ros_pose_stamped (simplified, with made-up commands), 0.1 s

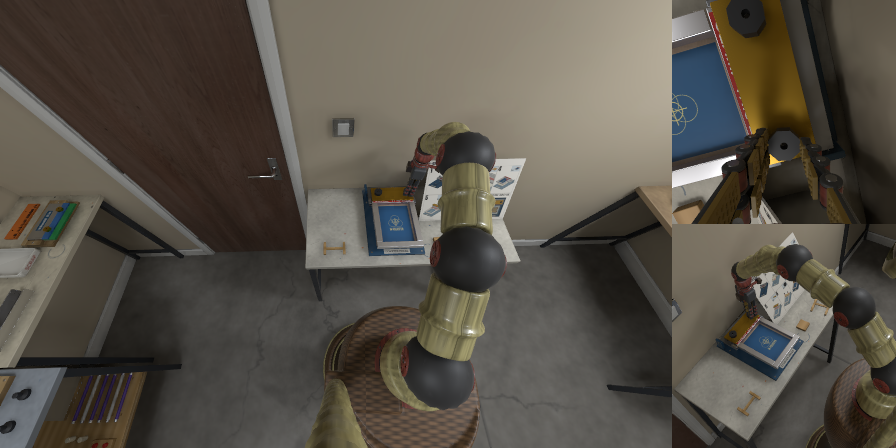R 757 -119 977, 1 0 -100, 99 -15 1, 34. Base. Camera 46 192 1895, 48 2 -87, 5 -100 0
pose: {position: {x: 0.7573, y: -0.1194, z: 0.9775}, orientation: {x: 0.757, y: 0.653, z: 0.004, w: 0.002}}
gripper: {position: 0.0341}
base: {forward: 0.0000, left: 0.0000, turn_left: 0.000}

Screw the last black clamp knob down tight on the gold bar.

pose: {position: {x: 0.7594, y: -0.1186, z: 0.9780}, orientation: {x: 0.890, y: 0.456, z: 0.004, w: 0.001}}
gripper: {position: 0.0009}
base: {forward: 0.0000, left: 0.0002, turn_left: 0.000}
